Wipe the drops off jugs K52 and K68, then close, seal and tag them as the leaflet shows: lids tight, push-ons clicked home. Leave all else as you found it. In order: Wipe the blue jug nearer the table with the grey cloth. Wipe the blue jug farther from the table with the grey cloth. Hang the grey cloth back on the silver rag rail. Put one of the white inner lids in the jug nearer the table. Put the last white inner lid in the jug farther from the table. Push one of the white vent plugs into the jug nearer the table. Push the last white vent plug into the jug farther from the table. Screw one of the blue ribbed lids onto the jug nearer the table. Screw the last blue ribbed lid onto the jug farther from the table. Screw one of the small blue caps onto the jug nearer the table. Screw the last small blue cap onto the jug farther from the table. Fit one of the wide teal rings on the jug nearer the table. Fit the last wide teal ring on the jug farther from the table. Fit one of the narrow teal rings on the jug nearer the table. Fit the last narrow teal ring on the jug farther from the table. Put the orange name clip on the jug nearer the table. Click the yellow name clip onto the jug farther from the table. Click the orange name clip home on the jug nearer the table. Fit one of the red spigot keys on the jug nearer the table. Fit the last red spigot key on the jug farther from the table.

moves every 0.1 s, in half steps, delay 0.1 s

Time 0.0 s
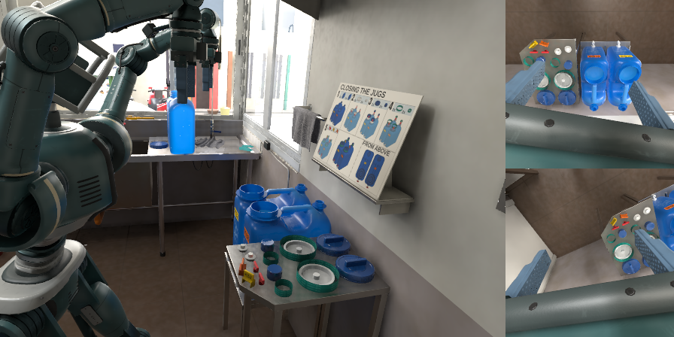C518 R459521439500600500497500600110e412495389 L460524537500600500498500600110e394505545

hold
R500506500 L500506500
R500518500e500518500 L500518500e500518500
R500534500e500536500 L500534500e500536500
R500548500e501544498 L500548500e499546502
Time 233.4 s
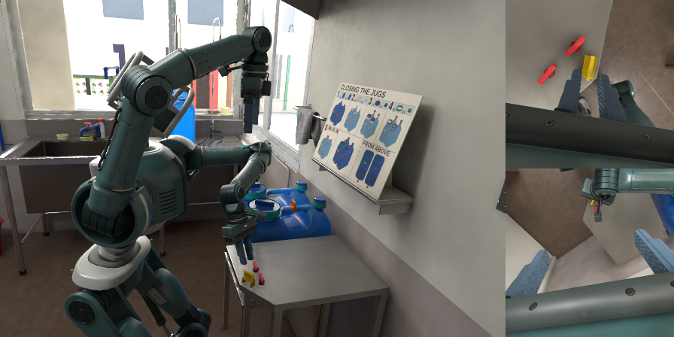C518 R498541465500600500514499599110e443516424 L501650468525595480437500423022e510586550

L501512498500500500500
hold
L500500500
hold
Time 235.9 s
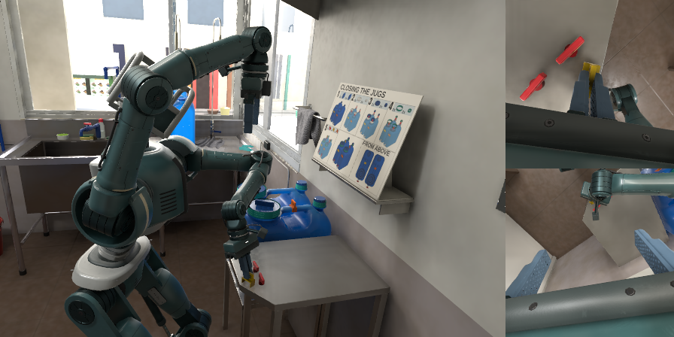C518 R498541465500600500514500599110e443515423 L503657467526594479437500423005e510588549

L511420549496506498500e484448566
L518436582497510496500
L526452606497512496500
L529460617496514495500
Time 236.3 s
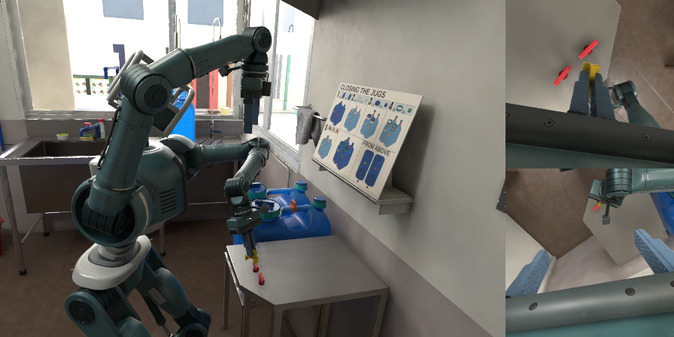C518 R498541465500600500514500599110e443515423 L506642480526593476433500426005e503580570

L526462618496514495500
L526462618496514495500
L528462619497514496500
L528464619497514496500
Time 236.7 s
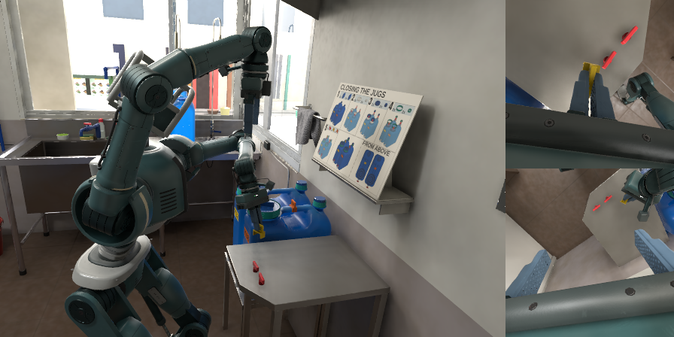C518 R498541465500600501514499599110e443515423 L511633505527591469425499434005e481581599

L528464619496512495500
L528470619496514495500
L528476619496514495500
L525484619496514495500
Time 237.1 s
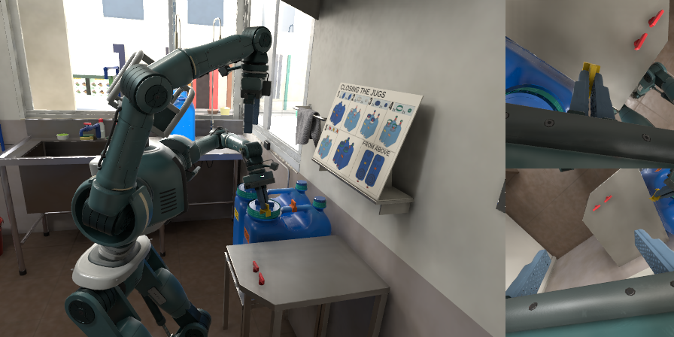C518 R498541465500600500514499599110e443515423 L517626530526589463419500441005e457586612

L525490619495514497500
L525498619495514497500
L528506619497516496500
L528512619496516495500
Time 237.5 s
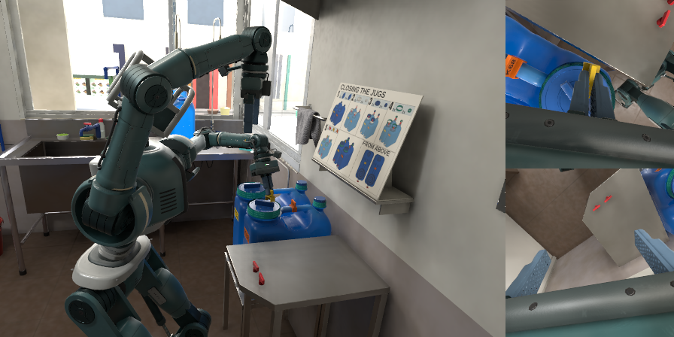C518 R498541465500600500514499599110e443515423 L523624556525586456414499450005e444588615

L527518620495514497500
L525522621495514497500
L525524619495516497500
L527524620495516497500
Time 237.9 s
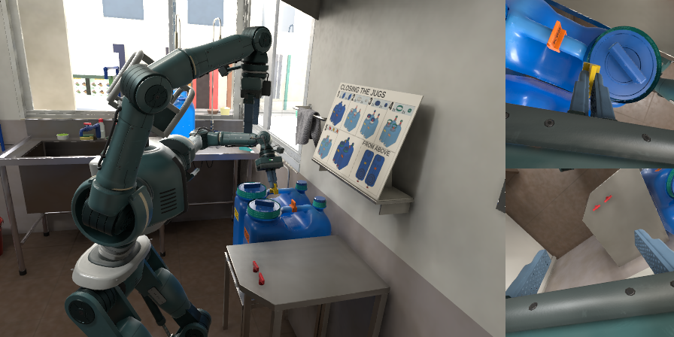C518 R498541465500600500514499599110e443515423 L529628582522584450409499460005e443588615

L526524618495514497500
L524522610496512498500
Re501500498 L522522600496512498500e568492482
L519518584496510498500
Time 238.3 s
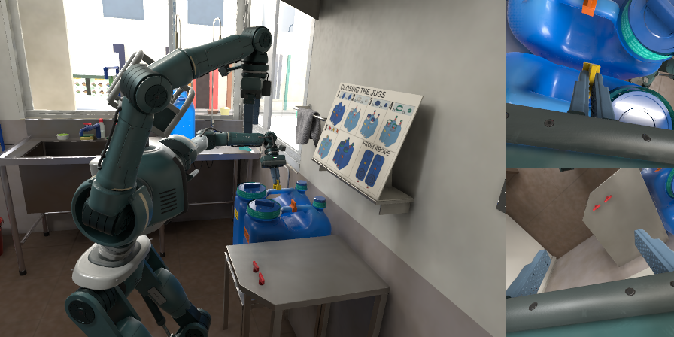C518 R498541465500600500514500599110e443515423 L534633606518581444405499469005e455587613

L516510569498508499500
L509510543500506500500
hold
L504502502
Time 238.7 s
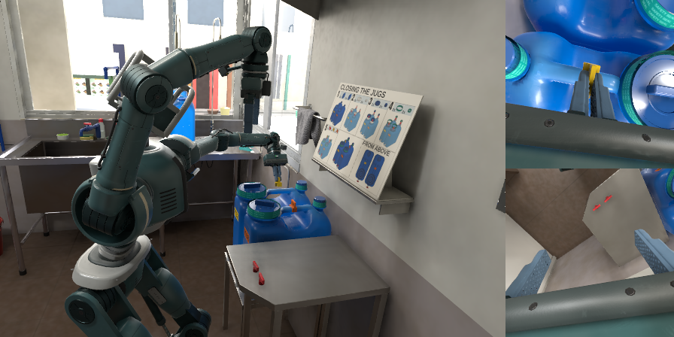C518 R498541465500600500514500599110e443515423 L536635619516579441403500474005e466587609

hold
hold
L500504500
L501512503
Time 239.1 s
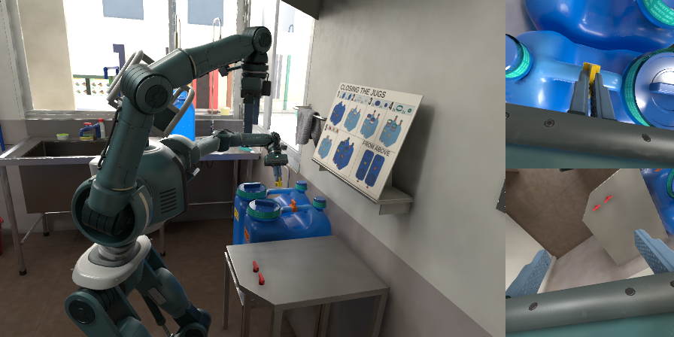C518 R498541465500600500514500599110e443515423 L537635619516579441403500474005e466587608

L503522504
L504518497
L504508488502500501500
L502504488516498504500
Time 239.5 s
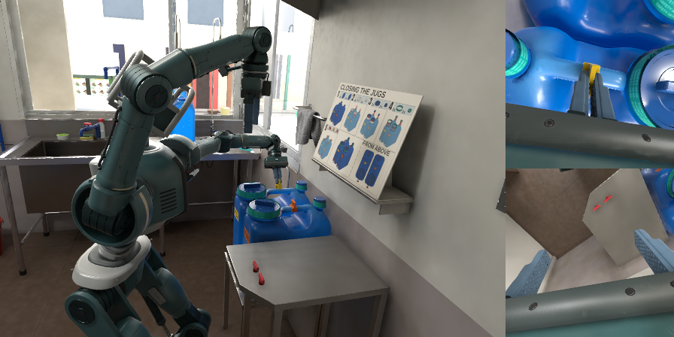C518 R498541465500600500514500599110e443515423 L537639618516580441403500474005e467588608

L503506490530500507500
L504508488536500510500
L505510491536500510500
L503514495524500506500
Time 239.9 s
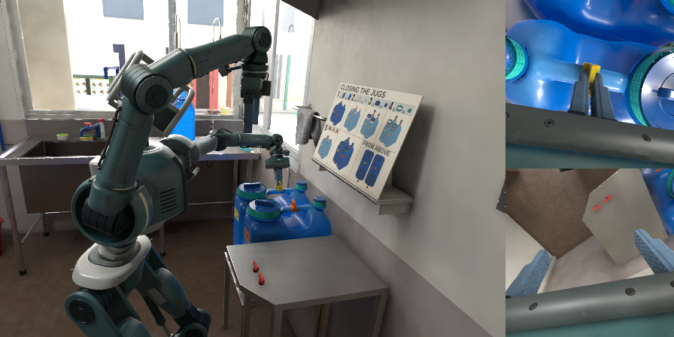C518 R498541465500600500514500599110e443515423 L538640616511591460404500474005e462586610

L500516500510500503500
L495518504502500501500
L494518508
L490522511
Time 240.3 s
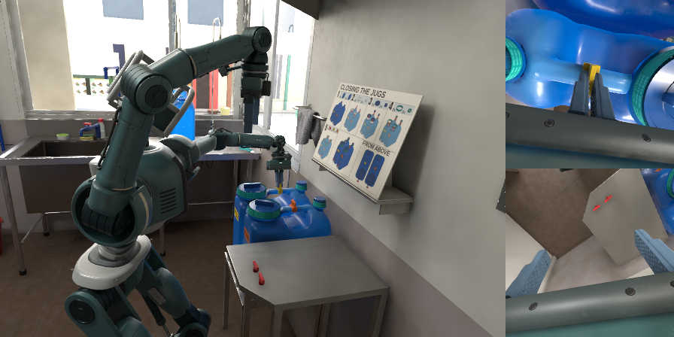C518 R497540465500600500514499599110e443515423 L538642616510594467404501474005e462586610

L489526512
L489526512
hold
L491518509
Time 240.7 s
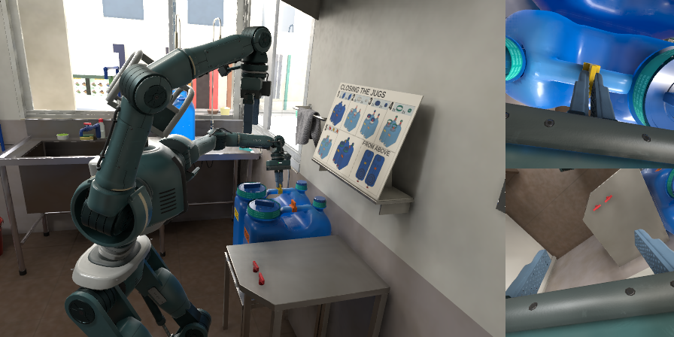C518 R497541464500600501514499599110e443515423 L538642616511594467403502474005e462586610

L495510504
L499502502
L500494500
L500494500
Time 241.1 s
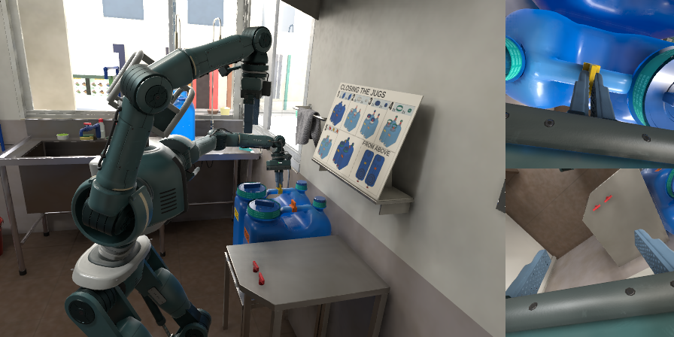C518 R498541465500600500514500599110e443515423 L538642616509594467403500474005e462586610

hold
L500492500
hold
L500498500500500500500
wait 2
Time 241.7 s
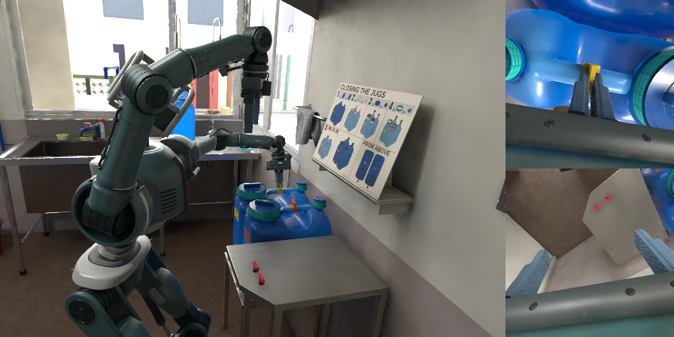C518 R498541465500600500514500599110e443515423 L538642616509594467403500474005e462586610

hold
L500500500
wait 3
L500500500500500500514
hold
hold
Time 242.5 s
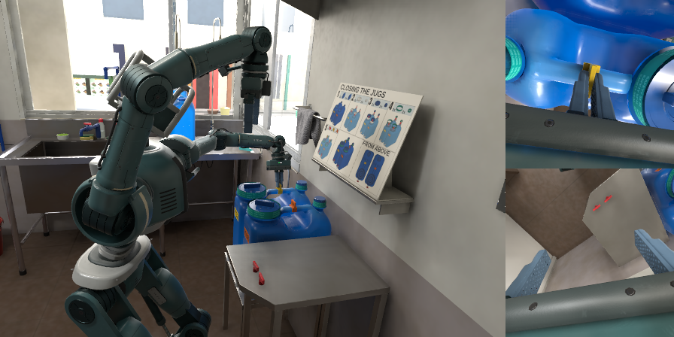C518 R498541465500600500514500599110e443515423 L538642616509594467403500474015e462586610

hold
hold
L497486510502500501500
L493466526
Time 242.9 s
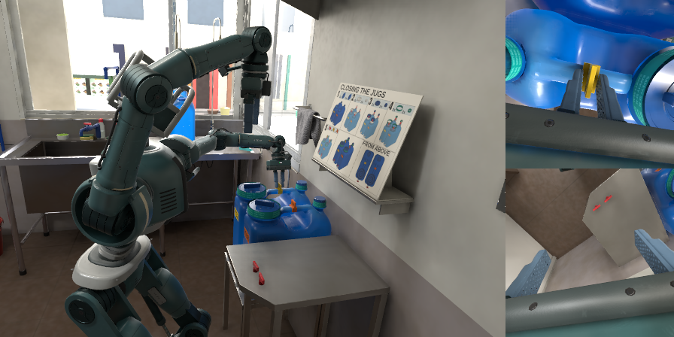C518 R498541465500600500514500599110e443515423 L538641617509594467403500474019e462586610

L493454535
L490456536500500500503
L481464515
L466476487497500501500
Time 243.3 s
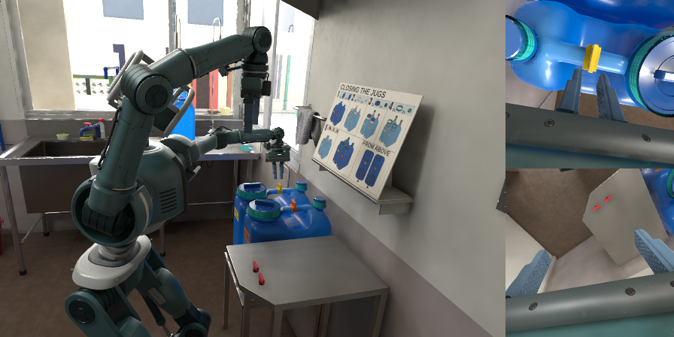C518 R498541465500600500514500599110e443515423 L535632623509594467403500474022e462585610

L462486451494500499500
L467494424490500497500
L483498408490500497500
L497498399492500498500
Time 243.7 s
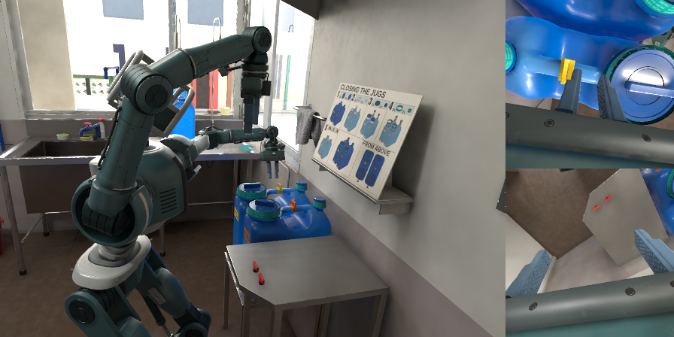C518 R497541465500600500514500599110e443515423 L529630609510592463403500474022e450587614

L512498396
L525500396496500500500
L537504404
L543504418494500499500
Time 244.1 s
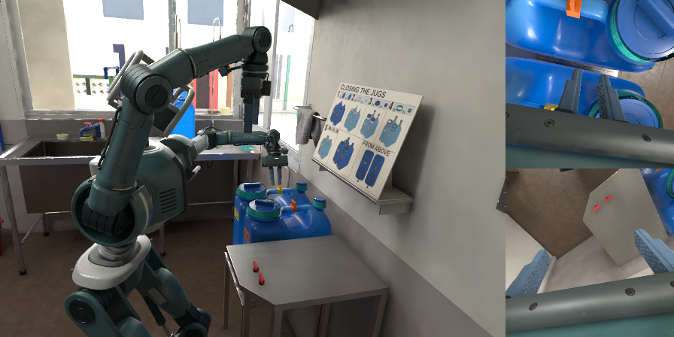C518 R498541465500600500514500599110e443515423 L533630587511591460403500474022e453587613

L548506430492500498500
L552506439492500498500e551488479
L553506446492500498500e551488479
L549504454493500496500e544490480
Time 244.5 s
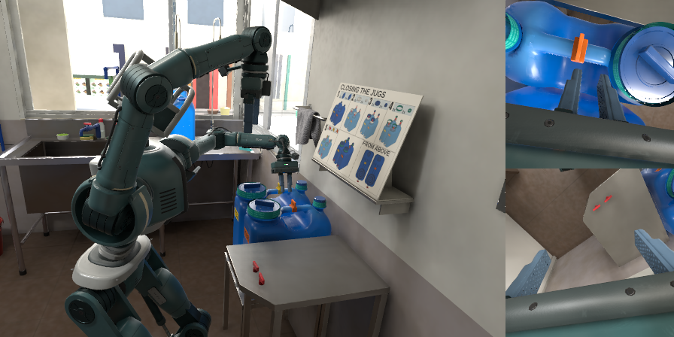C518 R498541465500600500514500599110e443515423 L544631574511589455403499474022e464584609

L532506469495500497500
L514502487
hold
hold
